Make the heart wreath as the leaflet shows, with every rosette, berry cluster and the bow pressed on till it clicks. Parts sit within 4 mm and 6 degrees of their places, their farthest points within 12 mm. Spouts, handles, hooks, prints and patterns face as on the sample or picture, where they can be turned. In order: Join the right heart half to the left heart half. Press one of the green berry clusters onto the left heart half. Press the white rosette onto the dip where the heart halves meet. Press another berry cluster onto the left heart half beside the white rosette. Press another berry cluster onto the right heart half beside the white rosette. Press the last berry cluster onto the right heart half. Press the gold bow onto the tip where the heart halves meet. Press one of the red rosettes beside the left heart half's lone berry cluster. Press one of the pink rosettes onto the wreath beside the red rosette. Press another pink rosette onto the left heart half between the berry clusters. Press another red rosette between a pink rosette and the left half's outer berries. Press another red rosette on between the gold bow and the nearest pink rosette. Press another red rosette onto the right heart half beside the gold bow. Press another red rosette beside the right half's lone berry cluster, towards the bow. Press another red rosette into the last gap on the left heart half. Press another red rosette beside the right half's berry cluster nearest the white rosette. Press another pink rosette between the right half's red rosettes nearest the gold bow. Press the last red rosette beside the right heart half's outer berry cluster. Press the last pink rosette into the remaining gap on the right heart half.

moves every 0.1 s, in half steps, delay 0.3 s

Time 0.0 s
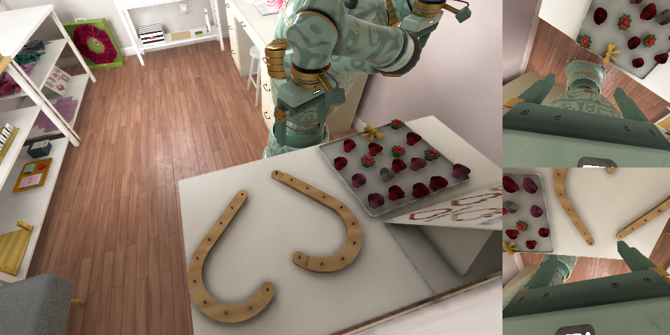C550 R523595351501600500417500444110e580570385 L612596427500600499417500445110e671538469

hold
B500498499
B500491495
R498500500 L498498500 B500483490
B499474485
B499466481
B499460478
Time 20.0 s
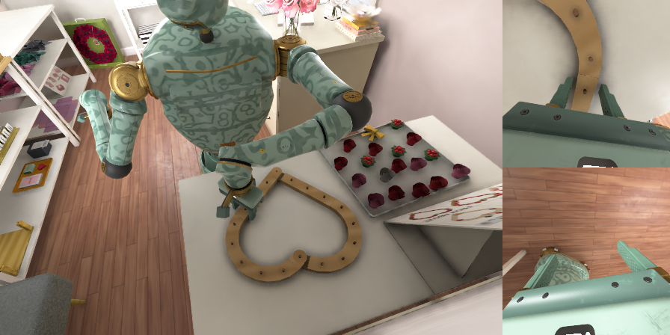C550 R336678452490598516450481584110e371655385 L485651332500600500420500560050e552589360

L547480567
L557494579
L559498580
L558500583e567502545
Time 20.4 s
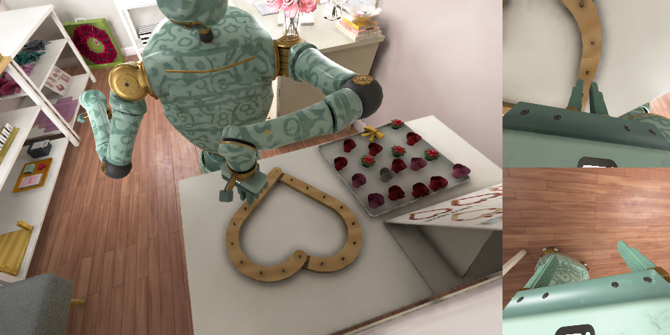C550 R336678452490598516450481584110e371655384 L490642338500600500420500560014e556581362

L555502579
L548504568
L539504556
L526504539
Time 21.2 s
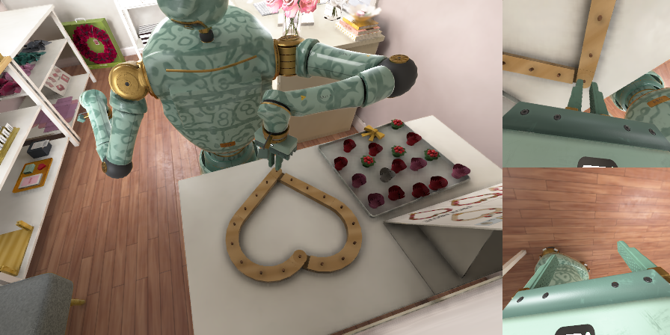C550 R336678452490598516450481584110e372655385 L510642366500600499420500560014e581580379

hold
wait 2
L500512500
L500524502
L500526502500498502500
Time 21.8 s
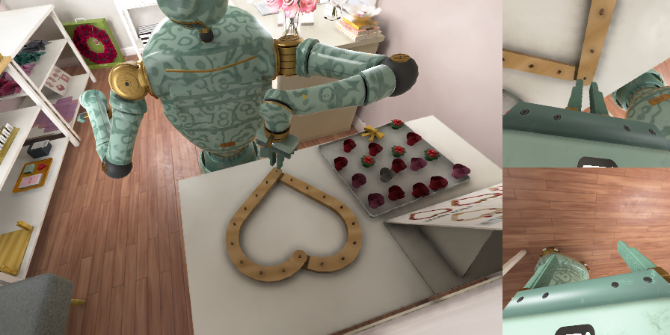C550 R336678452490598516450481584110e372655385 L511642367500600500420500560014e582580380

L500522502
L500520500500500500500
L498520500
L500518500
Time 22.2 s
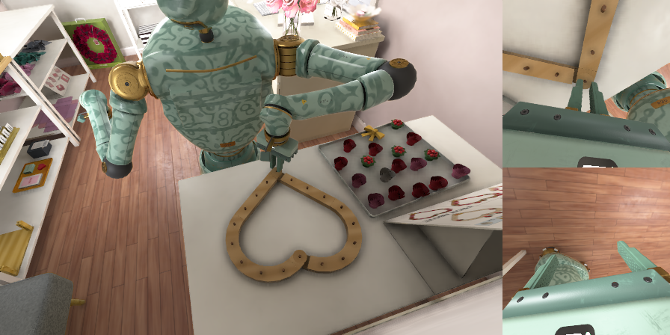C550 R336678452490598516450481584110e372655385 L511646367500600500420500560014e582583380

L500520500
L500520500
L500520502
hold
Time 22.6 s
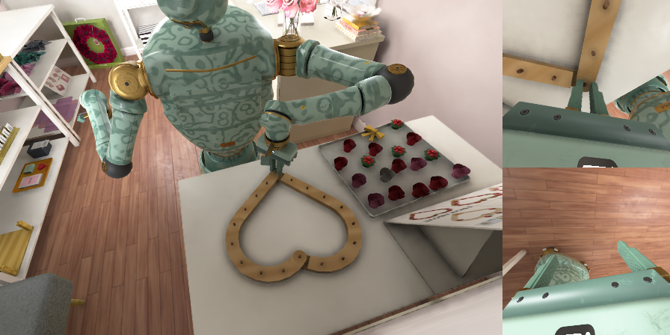C550 R336678452490598516450481585110e372655385 L511650367500600500420500560014e582586380

hold
L500510502
L500498502
L500486500
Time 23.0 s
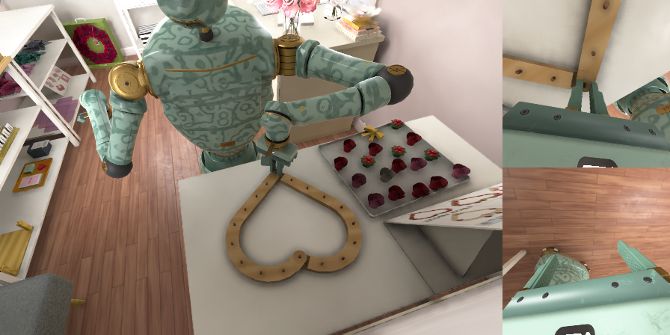C550 R336678452490598516450481585110e372655385 L511651367500600499420500560014e582586380

L500472500
L500448502
L507432502500498500540
L536436503500494500540
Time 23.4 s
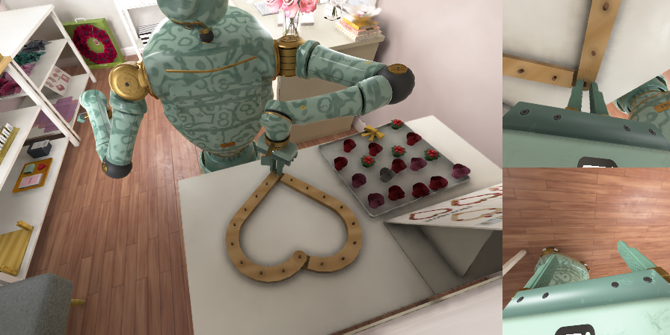C550 R336678452490598516450481584110e372655385 L511649367500600500420500560014e582585380

L567452506500490500540
L589474509500490500510
L597492511502490500500
L602500512502490500500
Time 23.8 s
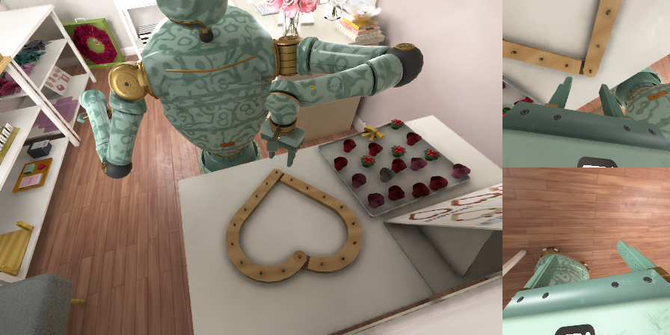C550 R336678452490598516450481585110e372655385 L516636367499600500418500557061e585576385

L602502512500490498500
L604502511500488498500
L604502511501488498500
L604502511501490498500
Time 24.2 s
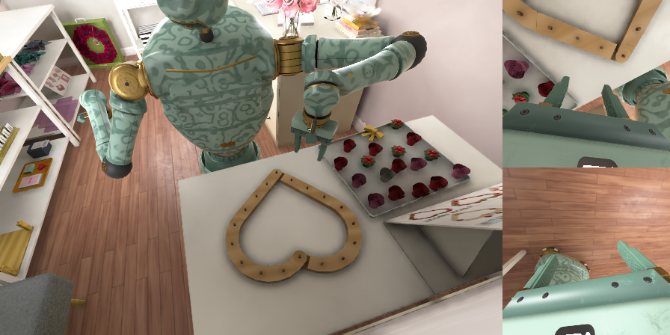C550 R336678452490598516450481585110e372655385 L538634369499600500414499551062e598579406

L603502509500490498500
L603504509500490498500
L599510510500490498500
L585518510501490498500
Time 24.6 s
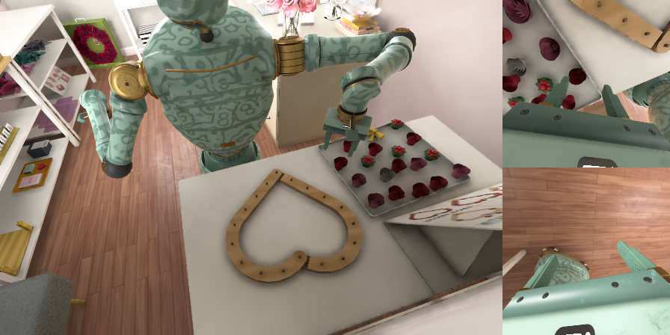C550 R336678452490598516450481585110e372655385 L560634371499600500410499544062e603585427

L568526508501492498500
L545524505
L526516504500498498500
L511508501
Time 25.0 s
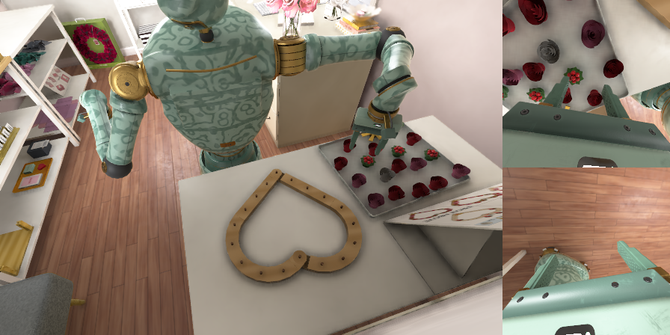C550 R336678452490598516450481585110e372655385 L580636373499600500407499537062e603589441

L504502501
hold
hold
hold
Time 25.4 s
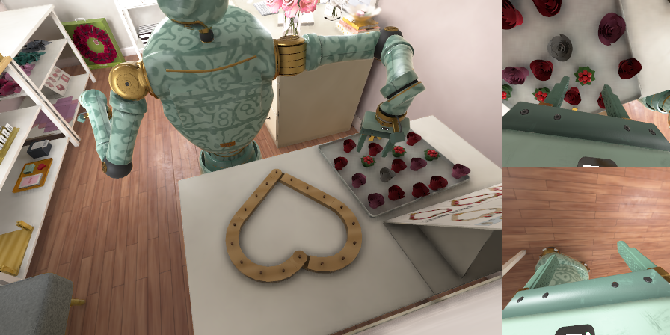C550 R336678452490598516450481585110e372655385 L585640373500600500407500536062e603590444

L501520498
L503540495
L503544495
L500538500
L499526502
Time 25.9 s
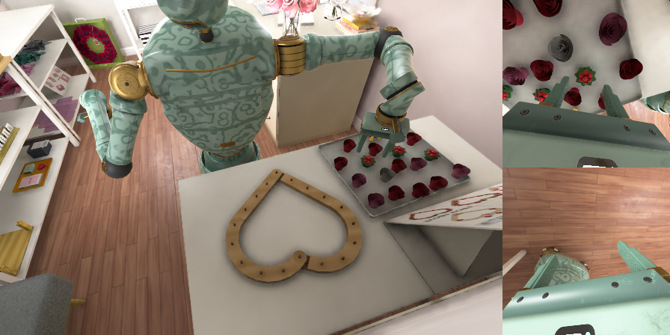C550 R336678452490598516450481585110e372655385 L585641373500600500407500535062e603590444

L500514502500500500472
hold
hold
hold
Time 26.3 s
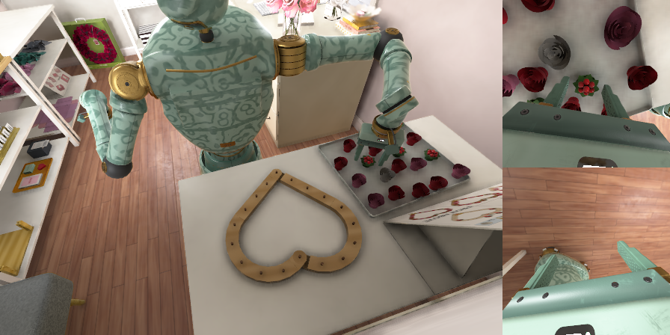C550 R336678452490598516450481584110e372655385 L586650372500600500407500536062e603590443

L498486500
L498470500
L500446498
L496428493
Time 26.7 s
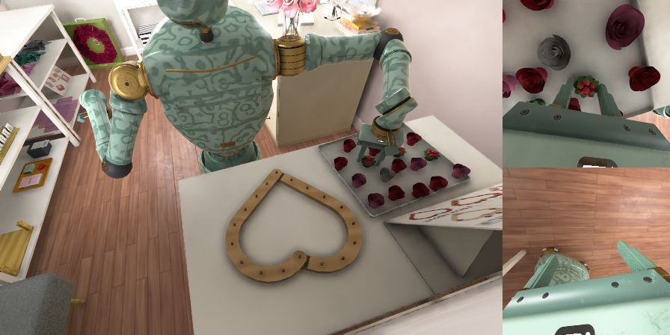C550 R336678452490598516450481584110e372655385 L586650373500600500407500536044e603590443

L479428472
L460442448
L447466429
L439488420e494472402
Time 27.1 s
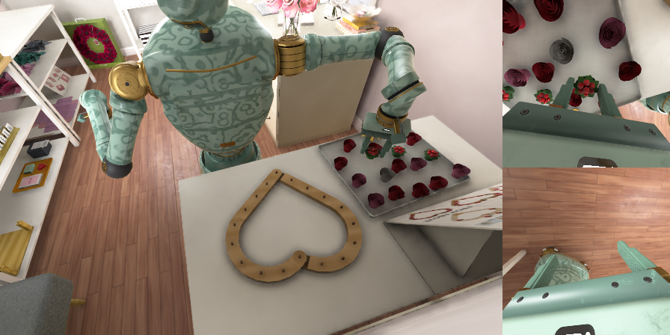C550 R336678452490598516450481585110e372655385 L585637371500600500406500535044e603589442

L434500417
L436500415498502500500
L436500417
L437500419
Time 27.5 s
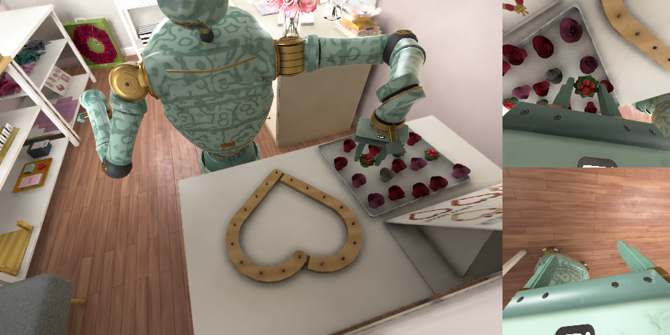C550 R336678452490598516450481584110e371655385 L574631358500600501407500536044e603584424

L445504429
L457510443
L475516467
L491520488
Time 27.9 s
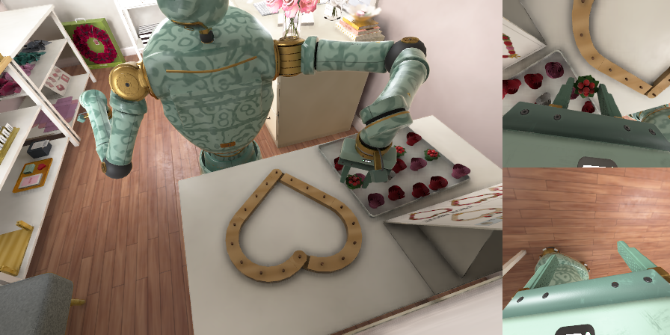C550 R336678452490598516450481585110e371655384 L558631338500600501407499537044e596580402

hold
L500504502
hold
hold
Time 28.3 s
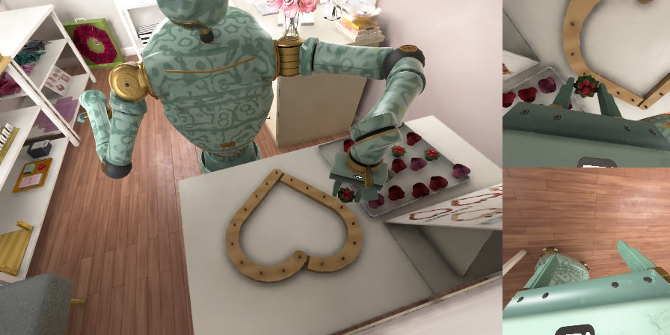C550 R336678452490598516450481584110e371655385 L553635332499600500407499536044e592581393

hold
L505518503500502498500
L508536506
L505540505
L502534501
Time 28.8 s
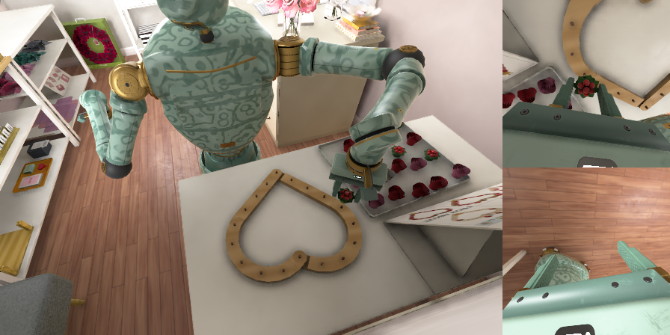C550 R336678452490598516450481585110e371655385 L553635332499600500407499537044e592581393

L500526502
L500520502
L500520500
L500522500
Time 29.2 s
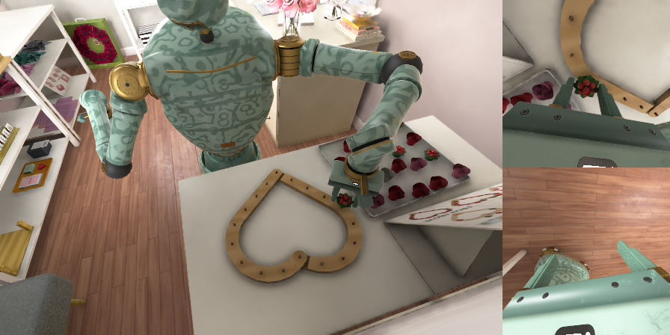C550 R336678452490598516450481584110e371655384 L555643332500600500407500537044e593585394

L500514500
L500514502
hold
hold
